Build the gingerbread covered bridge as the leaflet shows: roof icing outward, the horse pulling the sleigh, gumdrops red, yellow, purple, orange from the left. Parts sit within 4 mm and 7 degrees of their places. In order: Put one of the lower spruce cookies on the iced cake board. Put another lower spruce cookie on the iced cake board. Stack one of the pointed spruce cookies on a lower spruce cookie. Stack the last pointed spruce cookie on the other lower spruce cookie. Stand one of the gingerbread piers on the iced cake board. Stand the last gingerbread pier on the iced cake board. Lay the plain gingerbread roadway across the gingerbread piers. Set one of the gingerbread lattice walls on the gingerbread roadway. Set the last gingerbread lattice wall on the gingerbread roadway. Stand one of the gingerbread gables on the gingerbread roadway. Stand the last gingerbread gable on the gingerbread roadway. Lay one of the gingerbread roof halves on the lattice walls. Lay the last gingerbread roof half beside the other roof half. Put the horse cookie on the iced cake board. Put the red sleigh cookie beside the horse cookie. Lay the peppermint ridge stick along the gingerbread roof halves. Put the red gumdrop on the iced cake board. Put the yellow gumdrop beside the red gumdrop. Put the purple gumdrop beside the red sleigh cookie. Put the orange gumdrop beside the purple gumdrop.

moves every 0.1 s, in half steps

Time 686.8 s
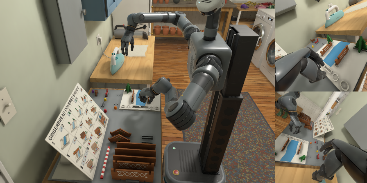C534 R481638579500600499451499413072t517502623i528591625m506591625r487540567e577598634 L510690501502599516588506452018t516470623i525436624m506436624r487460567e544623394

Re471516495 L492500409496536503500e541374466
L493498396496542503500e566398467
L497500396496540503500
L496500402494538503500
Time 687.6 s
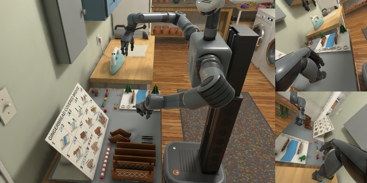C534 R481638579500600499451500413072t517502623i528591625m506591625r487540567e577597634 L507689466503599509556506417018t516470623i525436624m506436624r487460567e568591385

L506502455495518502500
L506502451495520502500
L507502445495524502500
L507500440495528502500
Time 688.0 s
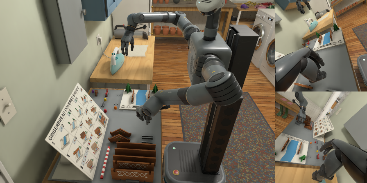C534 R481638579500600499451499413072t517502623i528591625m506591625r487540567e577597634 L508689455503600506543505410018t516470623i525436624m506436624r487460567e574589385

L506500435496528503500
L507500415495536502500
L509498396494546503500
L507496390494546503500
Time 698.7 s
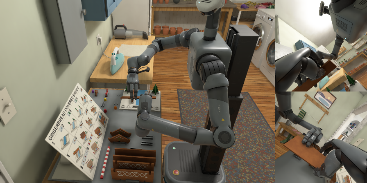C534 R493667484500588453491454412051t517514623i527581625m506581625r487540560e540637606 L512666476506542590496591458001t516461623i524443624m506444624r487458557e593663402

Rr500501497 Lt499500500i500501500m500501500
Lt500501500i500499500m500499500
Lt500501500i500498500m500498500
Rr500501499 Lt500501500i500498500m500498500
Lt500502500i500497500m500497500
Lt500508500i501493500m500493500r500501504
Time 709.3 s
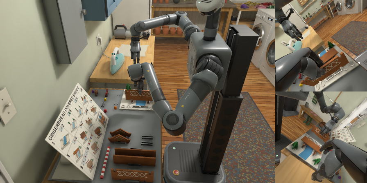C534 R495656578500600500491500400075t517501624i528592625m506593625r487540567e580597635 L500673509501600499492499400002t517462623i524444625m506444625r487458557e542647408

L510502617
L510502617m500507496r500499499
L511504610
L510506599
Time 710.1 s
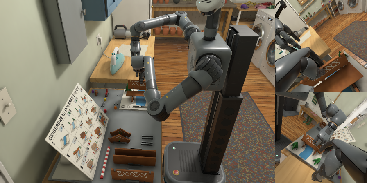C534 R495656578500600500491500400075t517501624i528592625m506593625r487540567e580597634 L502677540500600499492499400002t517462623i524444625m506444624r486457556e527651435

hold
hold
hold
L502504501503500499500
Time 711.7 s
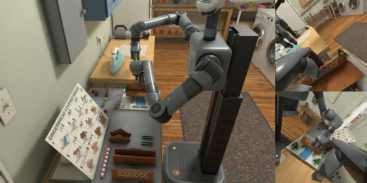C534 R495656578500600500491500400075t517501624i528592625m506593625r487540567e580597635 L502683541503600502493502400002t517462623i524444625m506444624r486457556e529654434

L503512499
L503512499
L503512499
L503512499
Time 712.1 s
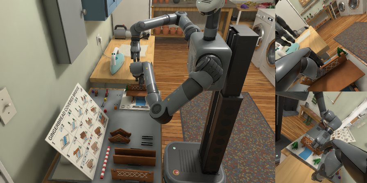C534 R495656578500600500491500400075t517501624i528592625m506593625r487540567e580597635 L501686541503600502493502400002t517462623i524444625m506444624r486457556e530655434

L504510500
L504506500
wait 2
Lt501492498i500505499m500503499
Lt500500501i500501500m500501500
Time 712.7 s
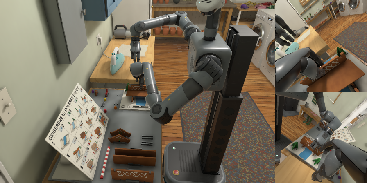C534 R495656578500600500491500400075t517501624i528592625m506593625r487540567e580597635 L502687541503600502493502400003t516463624i524444625m506443624r486457556e530655434

Lt500501500i500499500m500499500
Lt500501499i500498499m500498499
Lt500501499i500498500m500497500
Lt500502500i500497500m500497500
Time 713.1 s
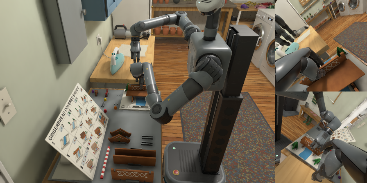C534 R495656578500600500491500400075t517501624i528592625m506593625r487540567e580597635 L502687541503600502493502400007t516465624i525442625m506441624r486457556e530655434

L503502499t500507500i501493500m500494501r500501504
Lt501506500m500496500r500503506
Lt501504500i500496500r500502507
Li500499500m500499500r500501506
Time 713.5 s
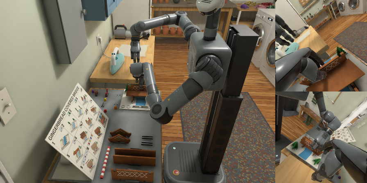C534 R495656578500600500491500400075t517501624i528592625m506593625r487540567e580597635 L502687541503600502493502400018t517471624i525436625m506437624r487460563e531655434

L503490499r500500504
L503472499r500500503
L503458490
L502452471
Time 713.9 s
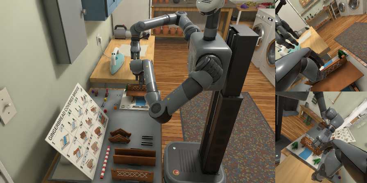C534 R495656578500600500491500400075t517501624i528592625m506593625r487540567e580597635 L502680539503600502493502400019t517471624i525436625m506436624r487460567e529654434

L500462441
L496486407
L495504388
L496510382
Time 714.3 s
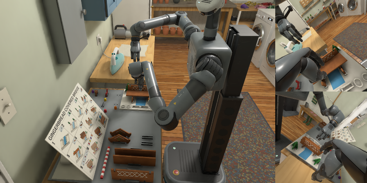C534 R495656578500600500491500400075t517501624i528592625m506593625r487540567e580597634 L500677519502600502493502400019t517471624i525436625m506436624r487460567e535651419

L496510382497500501500
L496510382
L494508381
L494508381e554476447
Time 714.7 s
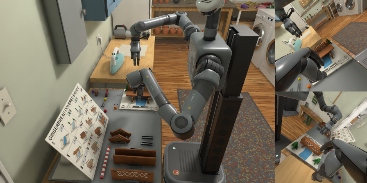C534 R495656578500600500491500400075t517501624i528592625m506593625r487540567e580597635 L499678493501600501493501400019t517471624i525436625m506436624r487460567e549645401

L494510381
L495510379
L493510378
L495510379497498501500
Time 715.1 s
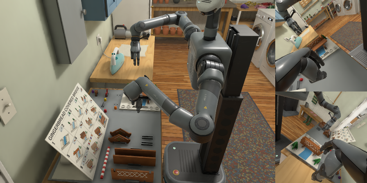C534 R495656578500600500491500400075t517501624i528592625m506593625r487540567e580597635 L498679467501600501493501400019t517471624i525436625m506436624r487460567e564637389

L495510379
L496510377
L496510377
L496510377
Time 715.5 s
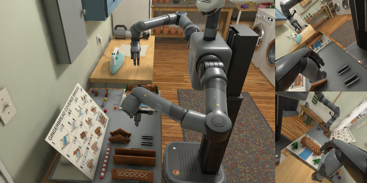C534 R495656578500600500491500400075t517501624i528592625m506593625r487540567e580597635 L496680441501600500493500400019t517471624i525436625m506436624r487460567e575630384

L496510377
L498510378
L498510378
L499510376499498502500
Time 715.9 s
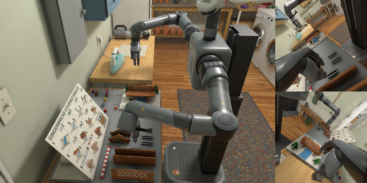C534 R495656578500600500491500400075t517501624i528592625m506593625r487540567e580597635 L495681418501600500493500400019t517471624i525436625m506436624r487460567e580628383

L500508379
L500510379
L499510384e453502507
L499510393497500501500
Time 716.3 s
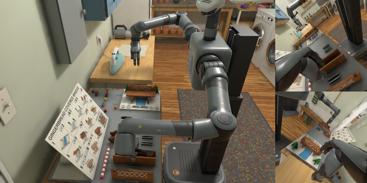C534 R495656578500600500491500400075t517501624i528592625m506593625r487540567e580597634 L494683390500600501493501400019t517471624i525436625m506436624r487460567e578627383

L500514416
L504524450
L505522478
L504512493498500499500
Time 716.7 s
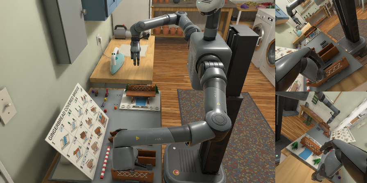C534 R495656578500600500491500400075t517501624i528592625m506593625r487540567e580597635 L493686380500600500493500400019t517471624i525436625m506436624r487460567e574628384

hold
L506502501
hold
L504508500
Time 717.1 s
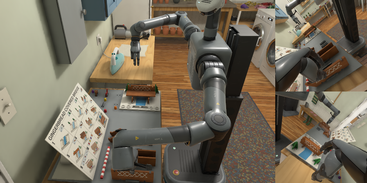C534 R495656578500600500491500400075t517501624i528592625m506593625r487540567e580597635 L493686380500600499493499400019t517471624i525436625m506436624r487460567e573629384

L503518499
L503526499
L504528500
L504522500t500494500i499506500m500505500
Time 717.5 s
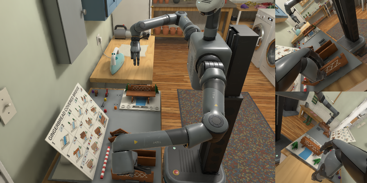C534 R495656578500600500491500400075t517501624i528592625m506593625r487540567e580597635 L493692379500600499493499400018t517471624i525436625m506436624r487460567e572631385

L504512500
L506506501t500494500i499507500m500505500
Lt500495500i499507500m500505500
Lt500495500i499507499m500505500
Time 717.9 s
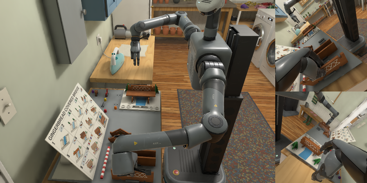C534 R495656578500600500491500400075t517501624i528592625m506593625r487540567e580597635 L493693379500600499493499400005t517464624i524444626m506443625r487460567e572632385

Lt500500499i500502499m500505500
Lt500495498i500504498m500501499
Lt501489496i499507498m500503498r500500498
Lt502482495i499509498m500505497r500500497
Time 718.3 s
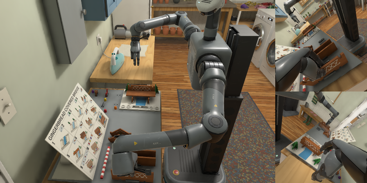C534 R495656578500600500491500400075t517501624i528592625m506593625r487540567e580597635 L493693379500600499493499400003t517464623i524445625m506444624r487460566e572632385

Lt502482494i499510497m500506497
Li499510496r500500497
L504492500r500500497
L504474500m500507497r500500497
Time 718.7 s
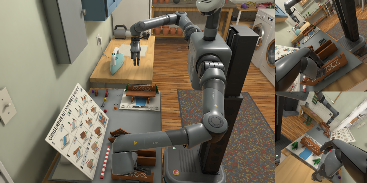C534 R495656578500600500491500400075t517501624i528592625m506593625r487540567e580597635 L493691379500600499493499400002t517463624i524445625m506444624r487460562e572632385

L506454501r500500497
L509436505
L511426522r500499497
L512424554e497472494
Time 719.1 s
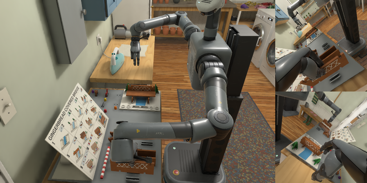C534 R495656578500600500491500400075t517501624i528592625m506593625r487540567e580597635 L493677383500600499493499400002t517463624i524445625m506444625r487459558e575626383

L513442585
L514472605r500499499
L514494617
L515502620
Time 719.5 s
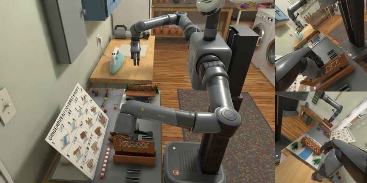C534 R495656578500600500491500400075t517501624i528592625m506593625r487540567e580597635 L494671407500600498493498400002t517463624i524445625m506444625r487458557e580623382

L514502621e477514505
L514502621e468508505
L514502621
L514502621502500501500
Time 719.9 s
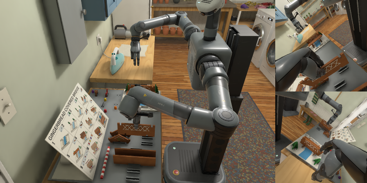C534 R495656578500600500491500400075t517501624i528592625m506593625r487540567e580597635 L496672430501600498493498400002t517463624i524445625m506444625r487458557e579623382

L512502620
L511502622
L511502622
L511500622
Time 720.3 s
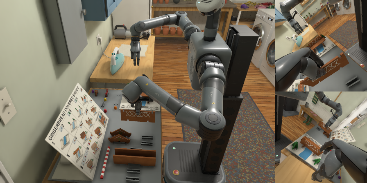C534 R495656578500600500491500400075t517501624i528592625m506593625r487540567e580597635 L498673460501600498493498400002t517463624i524445625m506444625r487458557e569628384

L511500622
L509500621
L511502622501502503500
L510502624
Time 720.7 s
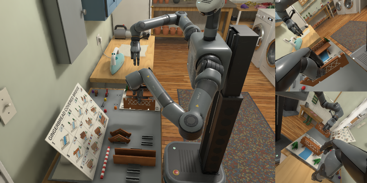C534 R495656578500600500491500400075t517501624i528592625m506593625r487540567e580597635 L499673486501600498493498400002t517463624i524445625m506444625r487458557e554637393

L510502624
L510502624
L510502619
L511502613
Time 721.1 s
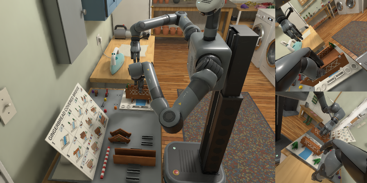C534 R495656578500600500491500400075t517501624i528592625m506593625r487540567e580597635 L501674513501600499493499400002t517463624i524445625m506444625r487458557e538645409

L510508590
L506520556t503484494m500507496r500499499
L505522525
L504512509
